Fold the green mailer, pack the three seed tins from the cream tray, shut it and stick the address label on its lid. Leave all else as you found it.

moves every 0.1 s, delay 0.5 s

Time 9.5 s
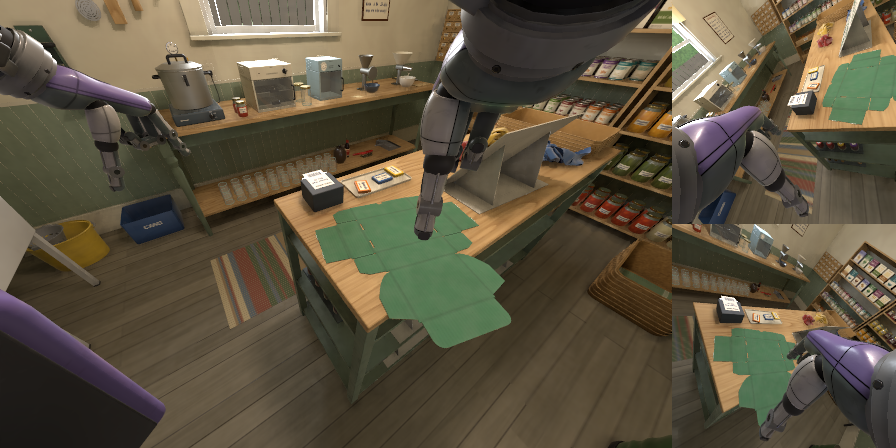C542 R524533299500600500534500594072t515488623i516605624m506544574r490540566e589502266 L427543332500600500466500406072t515512623i516394624m506456574r490460566e383548272 E520542

B512467538
B511469536
B511470536
B511470536
B510472533
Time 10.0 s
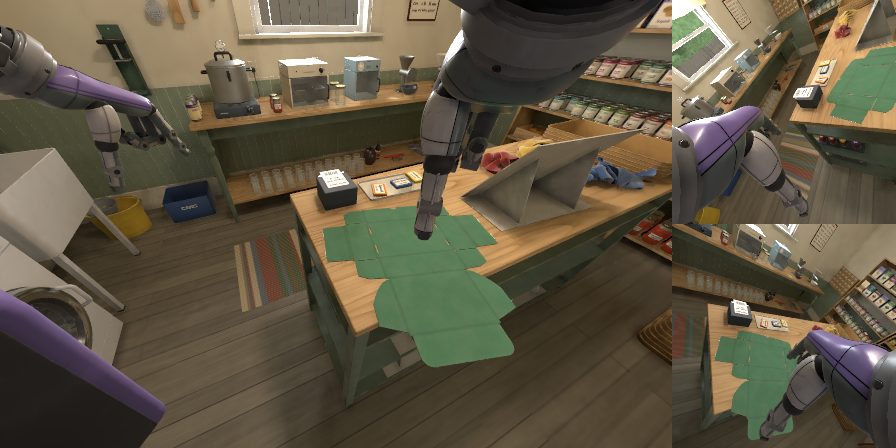C542 R524533299500600500534500594072t515488623i516605624m506544574r490540566e589502266 L427544332501600500466500406072t515512623i516394624m506456574r490460566e383548272 E520542

B510473531
B510474530
B508477527
B508478526
B507479524
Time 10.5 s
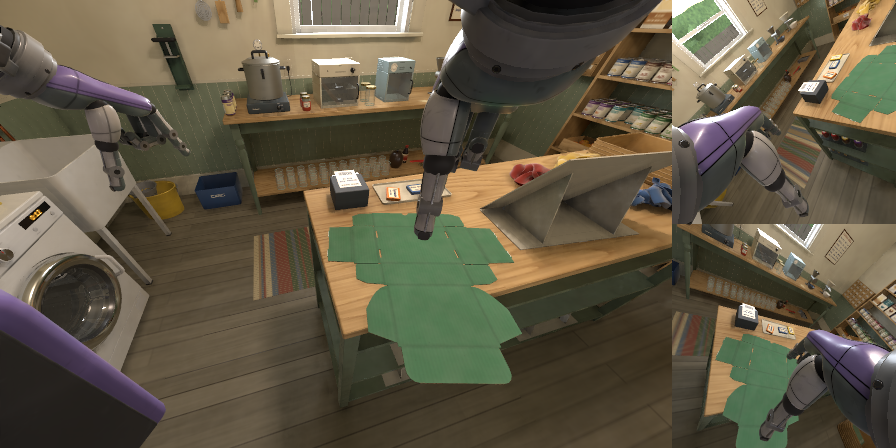C542 R524533299500600500534500594072t515488623i516605624m506544574r490540566e589502266 L427544332500600500466500406072t515512623i516394624m506456574r490460566e383548272 E520542

B507481522
B506483520
B505484518
B504486516
B504488514
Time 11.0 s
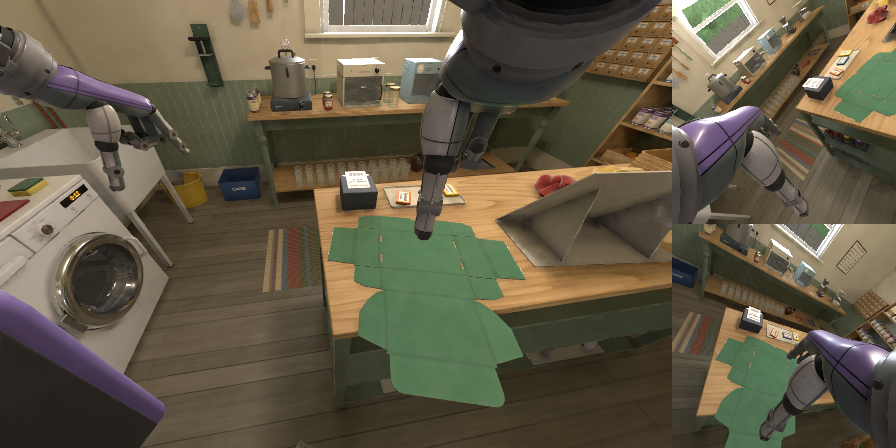C542 R524533299500600500534500594072t515488623i516605624m506544574r490540566e590502267 L427543332500600500466500406072t515512623i516394624m506456574r490460566e384548271 E520542

B504490512
B503492509
B502494507
B501496505
hold
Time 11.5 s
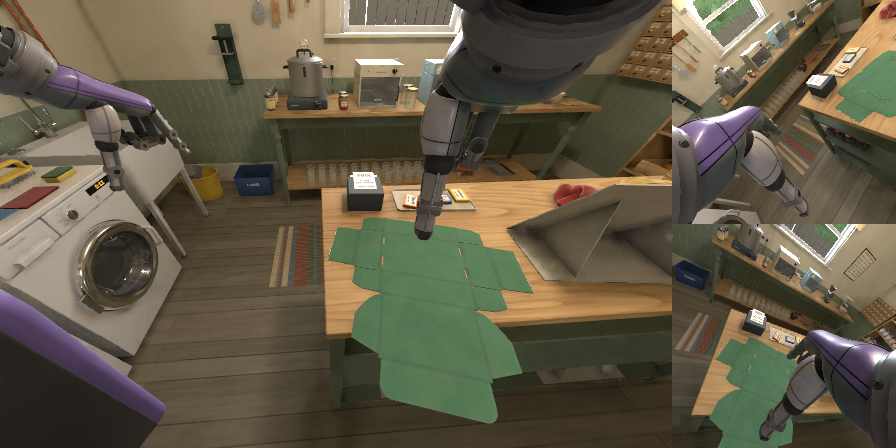C542 R524533299500600500534500594072t515488623i516605624m506544574r490540566e589502267 L427543332500600500466500406072t515512623i516394624m506456574r490460566e383548271 E520542

hold
hold
hold
R499502499499500502500
R496504497497500504500
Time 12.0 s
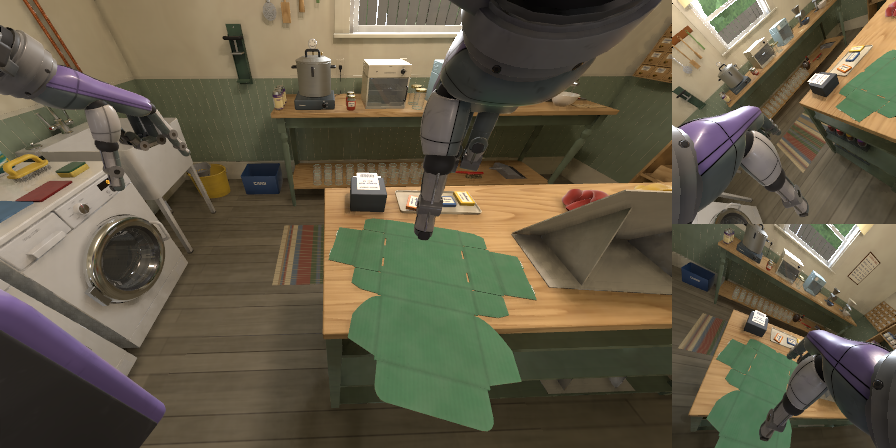C542 R524533299500600500534500594072t515488623i516605624m506544574r490540566e589502266 L427543332500600500466500406072t515512623i516394624m506456574r490460566e383548272 E520542

R493507494494500507500e503502499
R489510491491500511500e505502497
R485511488489500514500e507504497
R482511485487501518500e507507497
R479508482484503521500e508507496
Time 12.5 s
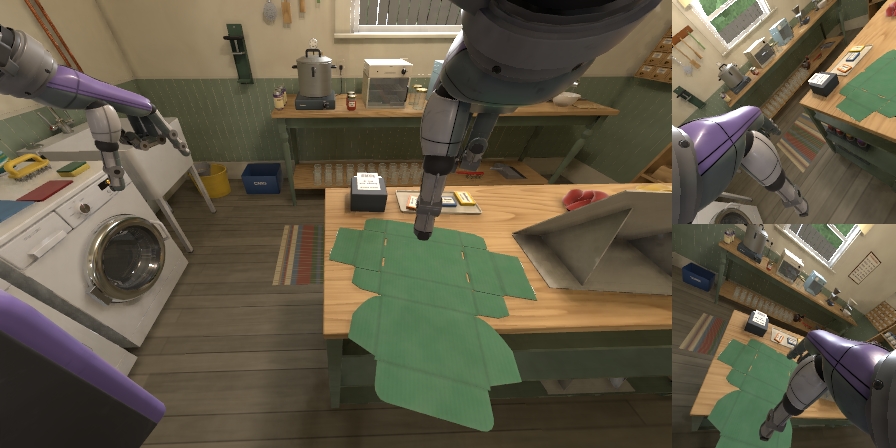C542 R524534299499600500534501594072t515488623i516605624m506544574r490540566e589502266 L427543332500600500466500406072t515512623i516394624m506456574r490460566e383548272 E520542

R475505478480505524500e510509496
R473500476477507527500e512512495
R471492476474509530500e513513494
R471481478471512533500e514512491
R472473482467515534500e515516492
